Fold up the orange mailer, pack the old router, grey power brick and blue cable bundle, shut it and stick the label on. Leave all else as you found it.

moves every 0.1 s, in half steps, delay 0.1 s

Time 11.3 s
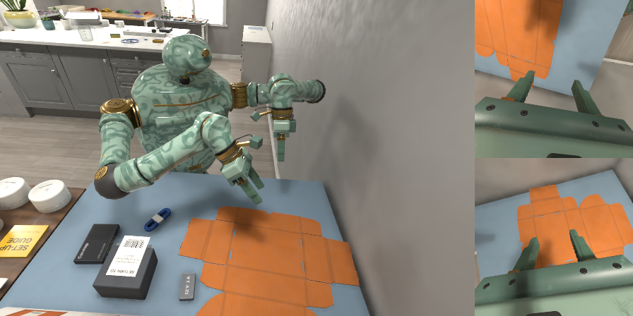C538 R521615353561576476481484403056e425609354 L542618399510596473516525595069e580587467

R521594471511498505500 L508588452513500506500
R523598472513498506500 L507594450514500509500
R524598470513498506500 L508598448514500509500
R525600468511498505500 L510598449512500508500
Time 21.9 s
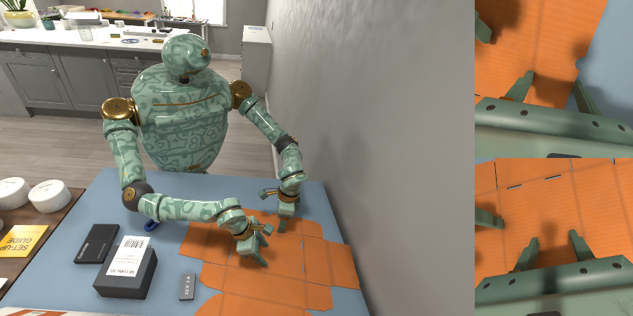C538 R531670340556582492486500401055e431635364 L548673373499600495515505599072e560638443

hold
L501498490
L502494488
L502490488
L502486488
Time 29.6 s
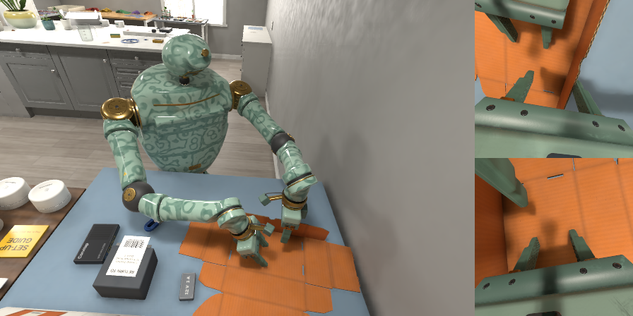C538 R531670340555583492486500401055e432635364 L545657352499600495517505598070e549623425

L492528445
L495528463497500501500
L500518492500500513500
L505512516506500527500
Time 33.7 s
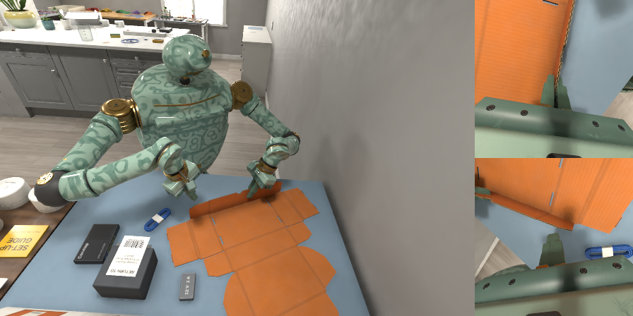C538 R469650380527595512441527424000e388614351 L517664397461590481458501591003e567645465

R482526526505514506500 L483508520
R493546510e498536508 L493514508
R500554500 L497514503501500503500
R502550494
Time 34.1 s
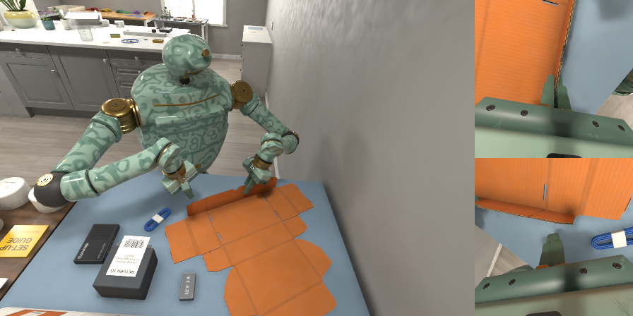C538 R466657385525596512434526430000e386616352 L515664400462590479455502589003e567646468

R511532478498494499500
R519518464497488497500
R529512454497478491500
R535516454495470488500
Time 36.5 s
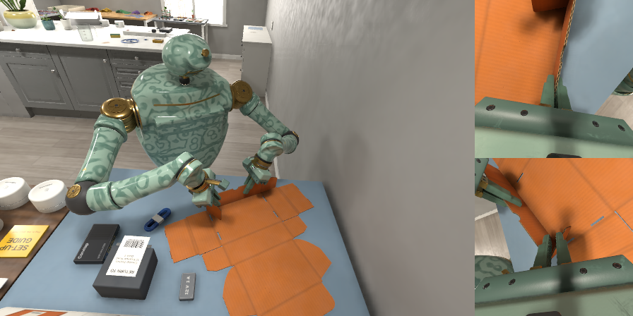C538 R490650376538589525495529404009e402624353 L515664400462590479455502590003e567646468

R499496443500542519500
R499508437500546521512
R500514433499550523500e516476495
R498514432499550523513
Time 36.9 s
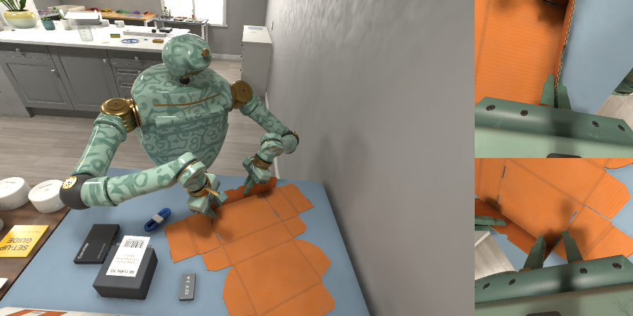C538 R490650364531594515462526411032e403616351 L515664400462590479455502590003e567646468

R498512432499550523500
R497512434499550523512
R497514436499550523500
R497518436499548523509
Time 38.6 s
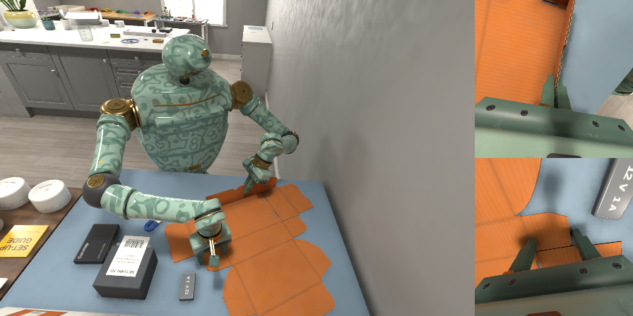C538 R490672339504600502410505457067e416615352 L515664400462590479455502590003e567646468

R513502504
hold
R507500504
R505496504
R505492504
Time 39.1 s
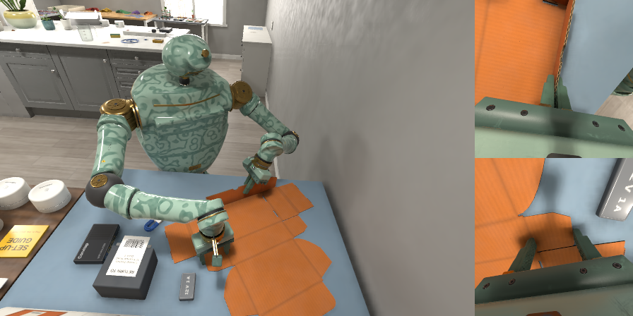C538 R491672339504600502410504457067e418615352 L515664400462590479455501589003e568646468

R505486504
R505482504
R506480506
R508478507
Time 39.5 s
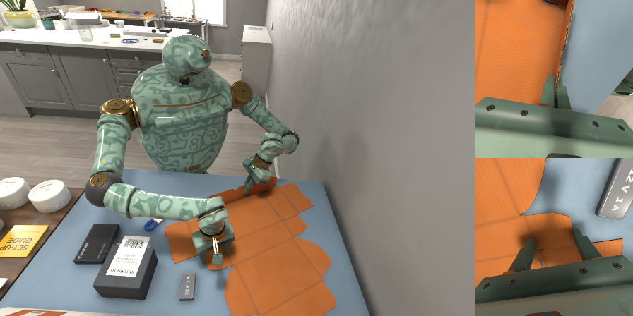C538 R491670339504600501410505456067e418614352 L515664400462590479455501589003e568646468

R516468509
R525456514
R536450519
R547456525
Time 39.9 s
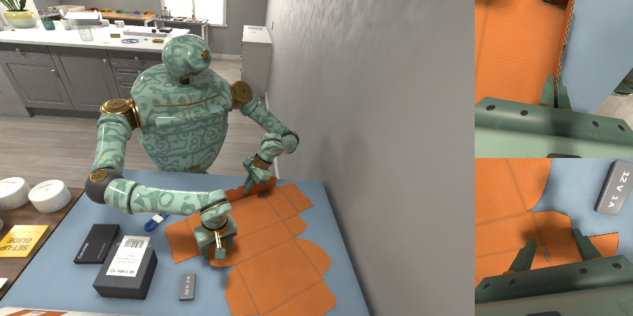C538 R493663340504600501410504457067e420610352 L515664400462590479455501589003e568646468

R556468530
R563480532
R567498533
R569516534
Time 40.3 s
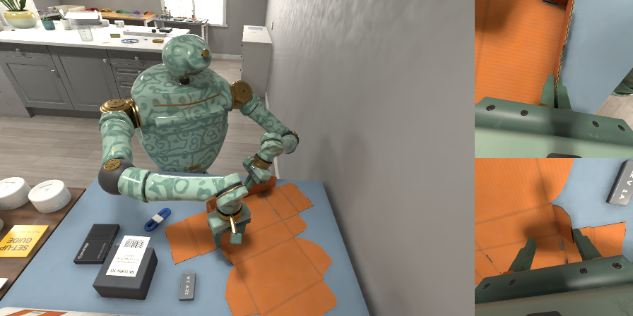C538 R503655345504600501410504457067e430604355 L515664400462590479454501589003e567647468

R562534530
R552548527
R538558518 L500514500
R533558514
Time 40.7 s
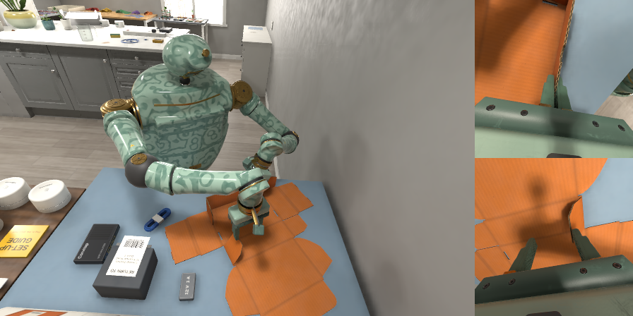C538 R516658351503600501410504456066e443606362 L515664400462590479454502589003e567647468

R526542512 L500514500502502501500
R514532509
R505520504
R503504499
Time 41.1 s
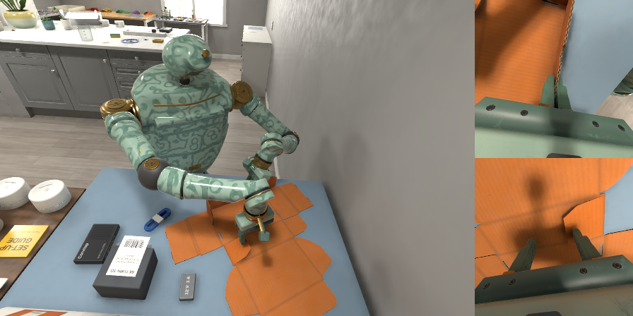C538 R521668354505600502410505456066e447612366 L515664400462590479454501589003e568646468

R497478497
R491454495
R490430493
R491422495502496501506
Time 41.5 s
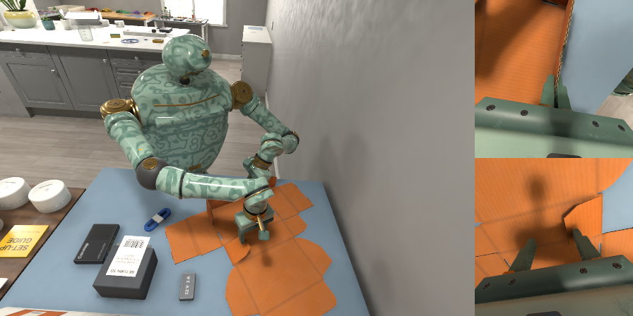C538 R520664353505600502410505456066e446610365 L515664400462590479455501589003e568646468

R483440495504474499500 L501508498500502500500
R472468496509450497508 L501502496
R466484494511436497500 L501500498498502499500
R466488496511434497506 L497500503
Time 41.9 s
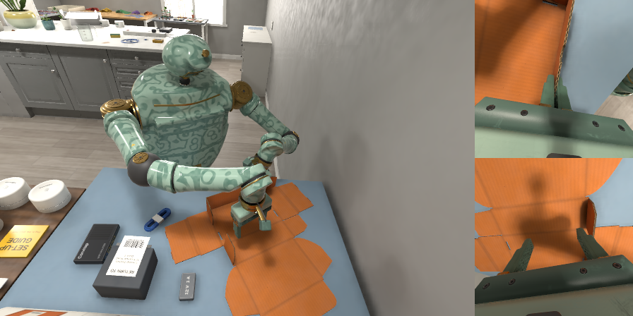C538 R517652352506600506419508441079e442604362 L515664400462590479455501589003e568646468

R465486498511434497500 L493500508500500500500
R465486498511434497506 L493500508
R464488493511436497500 L496506505
R464488495511434497507 L499512504
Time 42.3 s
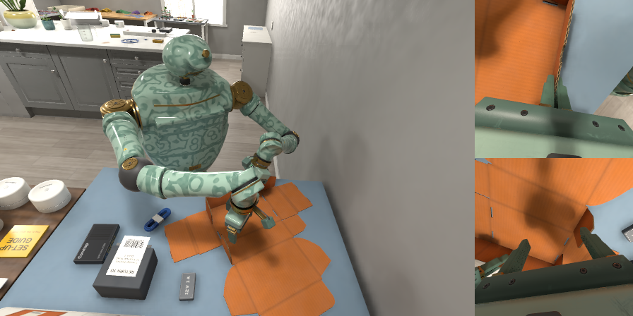C538 R509649351503599516456515411091e438606359 L514664401462590479455502589003e568646469

R464486495511434497500 L499514502
R464486493511436497506 L499514502502500501500
R467488492511436497500
R466488494509438499504
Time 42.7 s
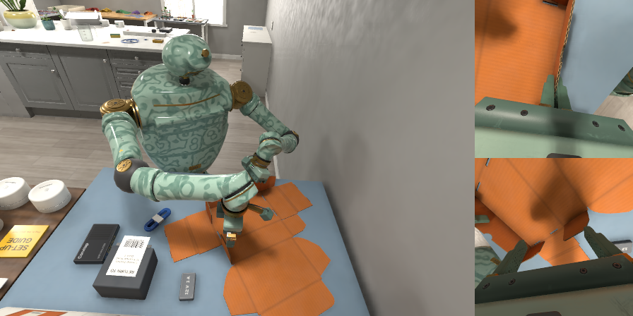C538 R502646350496597523502523403104e436606358 L514664401462590478455503589003e568647469

R470488495509444499500
R476490495507456498500e495482496
R489494496504478499500
hold
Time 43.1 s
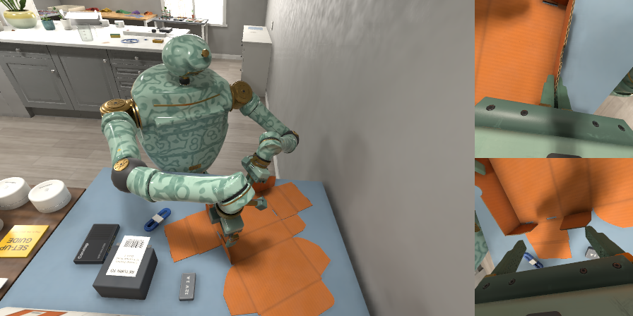C538 R495644348488596526540529413108e435605357 L514664401462590478455503589003e568647469

R500500500499500502500
hold
R503502499500500500500
R509510486
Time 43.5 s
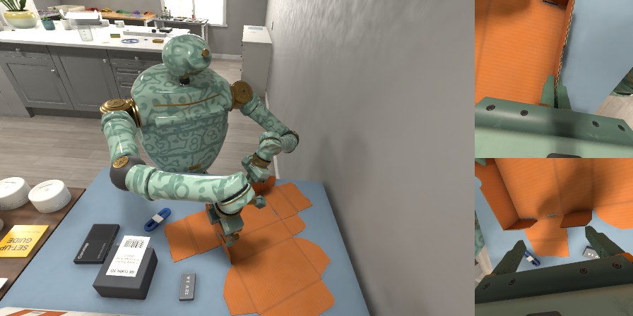C538 R495644348487596526543529414108e435603357 L514664401462590478455503589003e568647469

R515520473
R518530470
R516542474
R509552486
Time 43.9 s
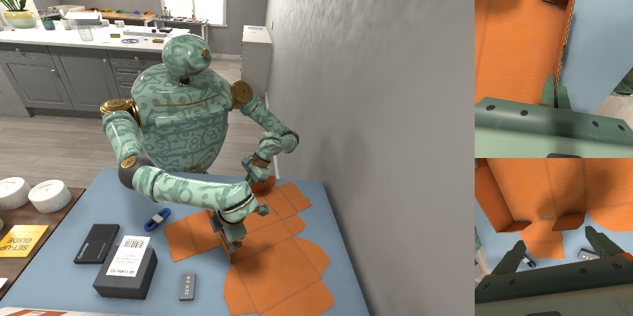C538 R497647344487596527543530415108e440605360 L514664401462590478455503589003e568646469

R501558496
R499552502
R499542504
R496524513 L500516500502498501500
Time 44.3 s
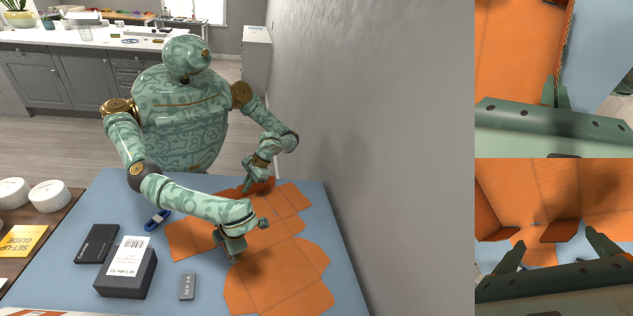C538 R498658342487596526543529415108e442612362 L514664401462590478455503589003e568646469

R491506522498500499500 L500516500502496501500
R487490527492500498500
R485478527489500495500 L501518498504494501500
R486474531490500493500
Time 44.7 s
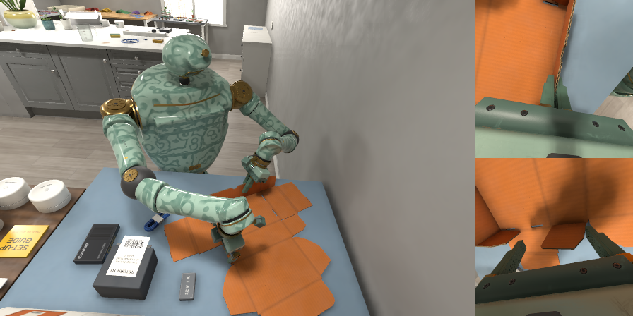C538 R496660346488596523543526414109e436615359 L514664401462590478455503589003e568646469

R486474533491500495500
R484478537494500498500
R481482540498500499500
R480488544499500497500
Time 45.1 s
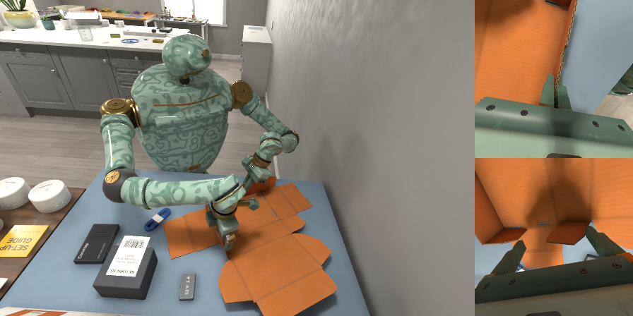C538 R493654351493599514544516412109e427613355 L514664402461590479455501589003e568646469

R480492544499500497500
R480498544500498500500
R481504542502498501500
R484508539502500501500
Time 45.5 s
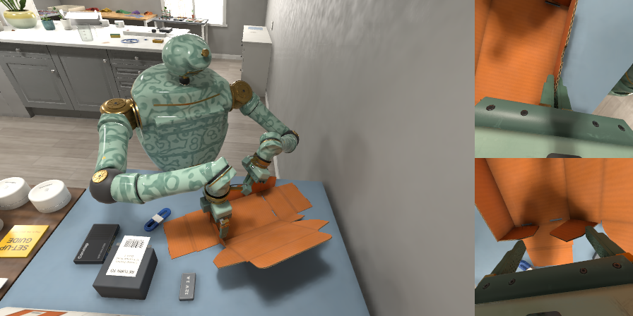C538 R489651359496600509544510411109e421612353 L514664402461590479455501589003e568646469

R487510529500500500500e490512499
R493510517 L502518494501490498500
hold
L502518494501492498500
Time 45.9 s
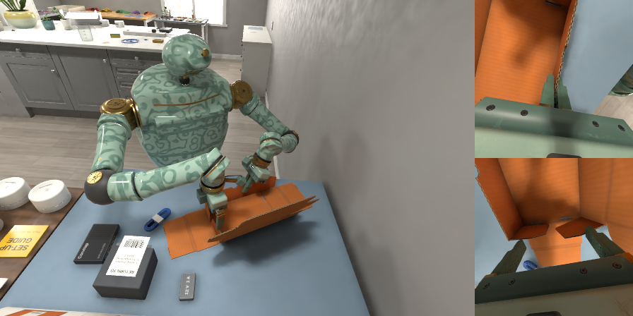C538 R487652365497600506545506411108e418613352 L514664402461590479455501589003e568646469

hold
R499508502
R498512506502502501500
R497516510498504499490
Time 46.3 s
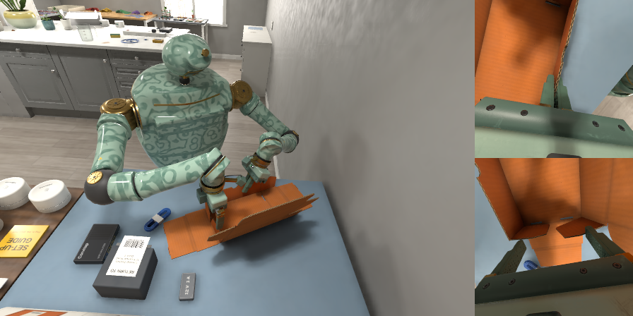C538 R487652366497600506545507411108e418613352 L514664402461590479454502589003e568646469

R496522511496504499500
R498526512496504499476
R500528508496502499500
R501526503498500499488
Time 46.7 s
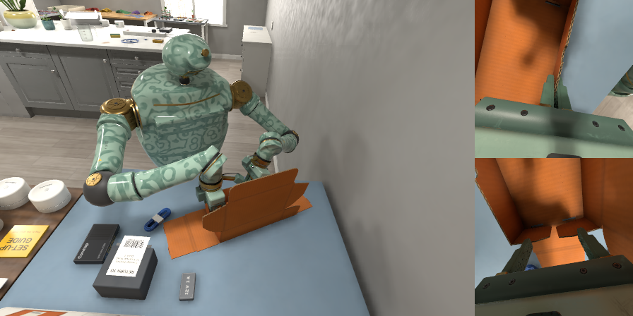C538 R486654368500600501542500409082e417614352 L514664402461590479455502589003e568646469

R503524499
hold
hold
L503510497501496498500
L503502497500500500521
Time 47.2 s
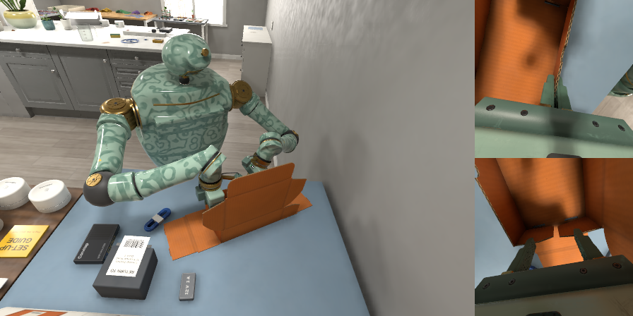C538 R486655369500600500542500409070e417615352 L514664402461590479454501589003e568646469

L503500497
L501498496500498500500
hold
R503522497502500501500 L503496499
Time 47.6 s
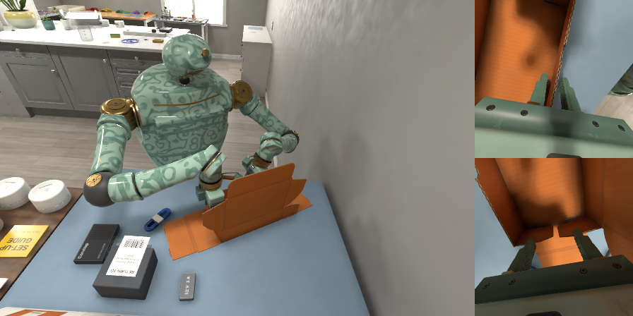C538 R486655368501600499542499409069e417615352 L514664402461590479455501589024e568646469

L513478504500500500500
L527456508500502500500
L541444509e529458509
L553444506499496504491e527462521
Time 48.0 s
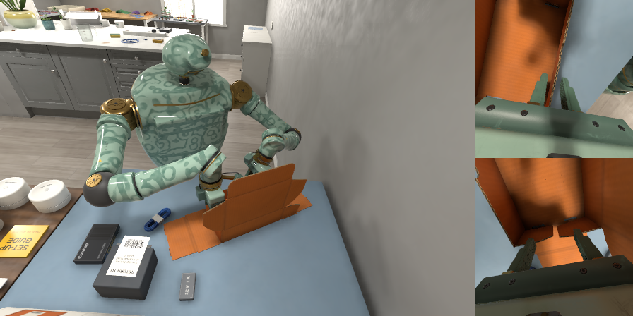C538 R486655368501600499542499409069e417615352 L516659403461590479455501589024e571642470

L572460497494482506500e520480544
L590478486488468511486
L603490477484460512500
L609494471482458511494
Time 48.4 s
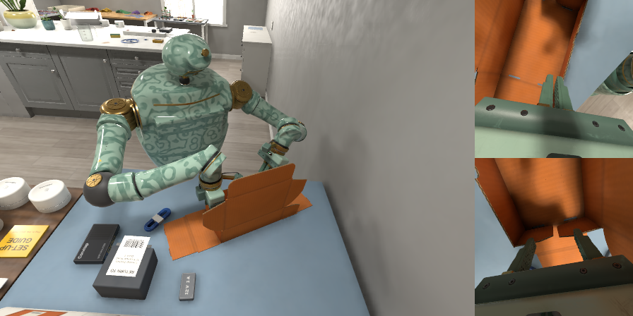C538 R486655368501600499542499409069e417615352 L530650403460587470445503583006e575637478

L609498465482462509500
L606504455485468508500e488524513
L598510440486476506500
L588516431489484503500
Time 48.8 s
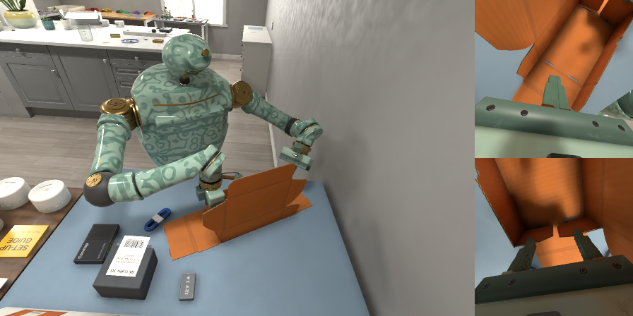C538 R486655368501600499542499409069e417615352 L553649396465579450424507565000e574640487

L572516436491488501500
L556516446494492500500
L529522454496494499500
L504532459
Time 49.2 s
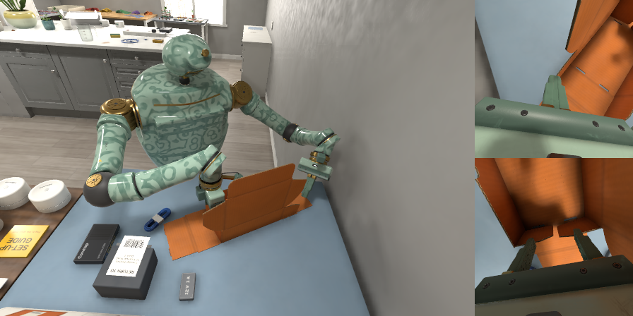C538 R486655368501600499542499409069e417615352 L569651384468574442419510557000e572643479

L486542464e475530471
L479544466
L479536479
L484522497
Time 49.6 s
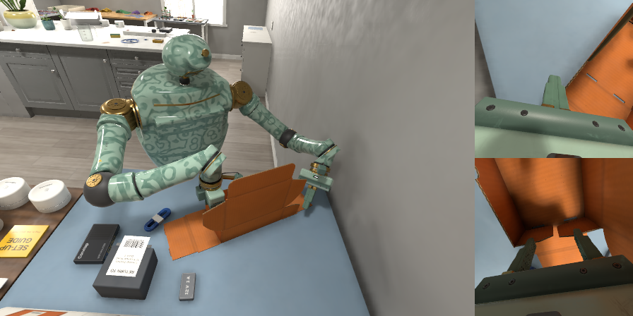C538 R486655368501600499542499409069e417615352 L567659377469574441418510556000e567648473

L482512524499502497500
L476510543498506493500
L468510551500510487500
L458512548499512483500
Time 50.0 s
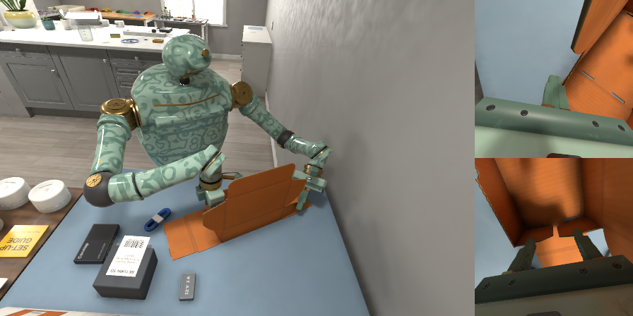C538 R486655368501600499542499409069e417615352 L563662381470574440419513557000e566651478

L451512537500514479500e491512535
R501520496 L449512524499514477500
L446512506499512477500
L445512496499508477500
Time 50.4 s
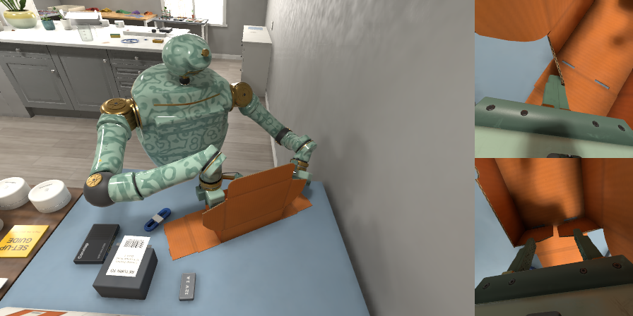C538 R486655368501600499542499409069e417615352 L553664389476578442427525564000e565653486

L444506478498508474500
L446502465498506472500
L455502450496504478500
L467502444494500486500e470520441
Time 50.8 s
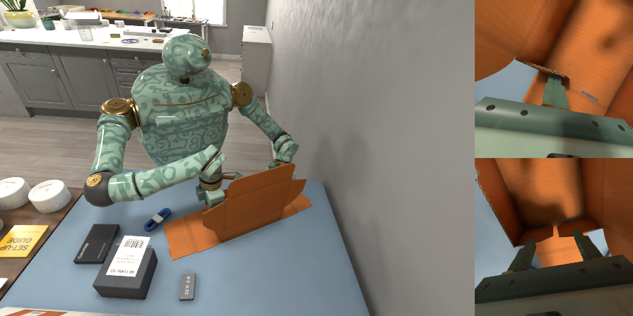C538 R486655368501600499542499409069e417615352 L542665386488580442437539567000e562655480

L482504450e472518456
L492504464497498497500
L500504481
L502502494
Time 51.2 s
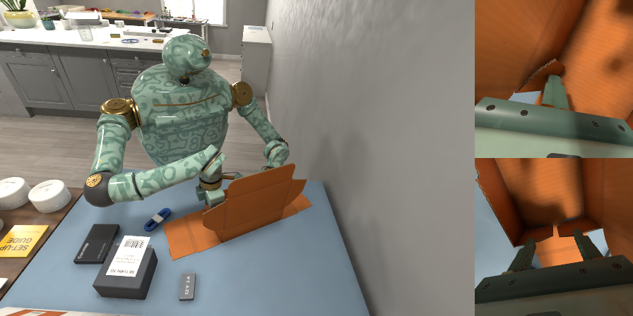C538 R486655368501600499542499409069e417615352 L537666376494579439440546566000e557658470

L501496509
L504488520503502503500
L505478525
L508468521503502503500
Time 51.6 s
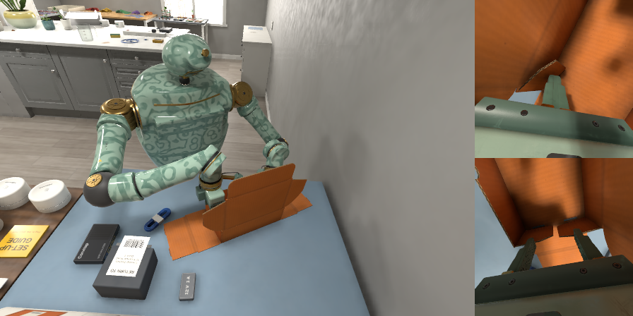C538 R486655368501600499542499409069e417615352 L537664378494579439440545566000e558658471

L511448520503502503500
L514434521505500504500
L515436528508494507500
L511452531510490509500e535454500
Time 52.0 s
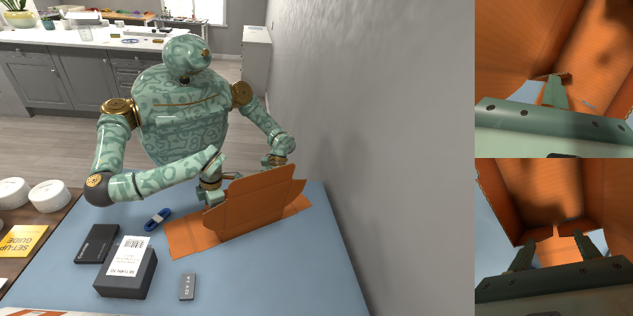C538 R486655368501600499542499409069e417615352 L539654383492580441440543567000e565650471

L506474521508492507500e521472500
L503492505
hold
hold
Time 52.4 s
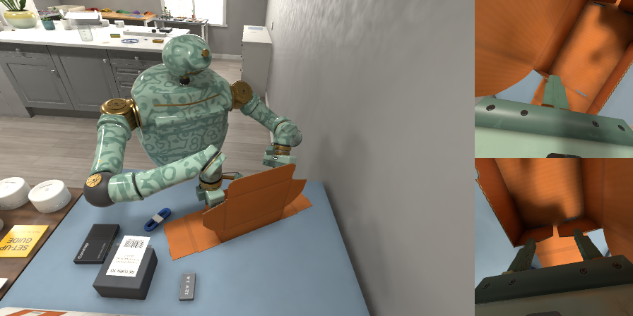C538 R486655368501600499542499409069e417615352 L540647388491583445434537566000e570644471

hold
hold
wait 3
L504502528515478513500
L506504561530458524500
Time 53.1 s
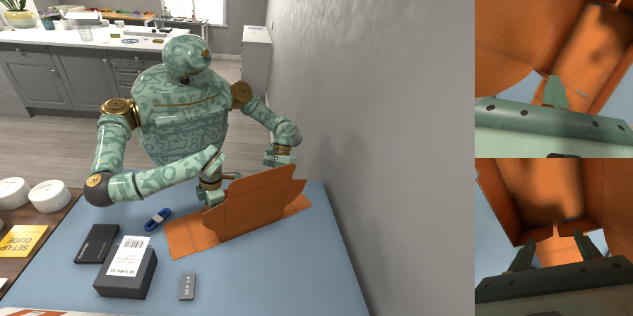C538 R486655368501600499542499409069e417615352 L540647388491583445434537566000e570644471

L509504578537446528500
L507504580541444531500
L507504580540444533500
L505504579541444531500
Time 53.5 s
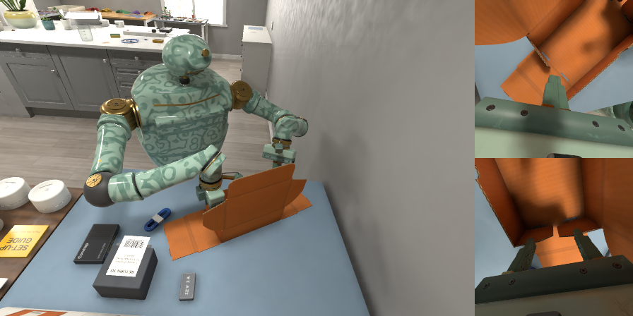C538 R486655368501600499542499409069e417615352 L541648402490592462411508544000e578631478

L505504579541444531500e515454553
L504508575539448531500
L504526556528460523500
L500548534519476514500
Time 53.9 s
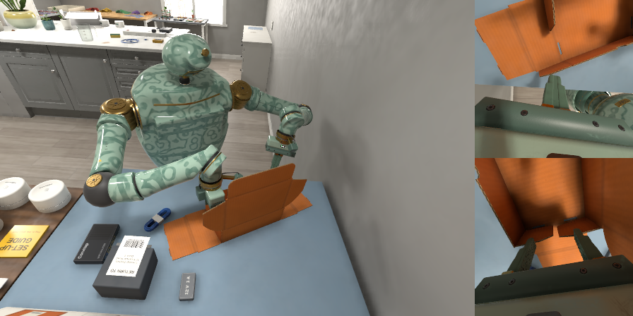C538 R486655368501600499542499409069e417615352 L542649418480596482402480505000e581621489

L500560515510490507500
L502560501
L509544484500502500500
L516526467497506501500
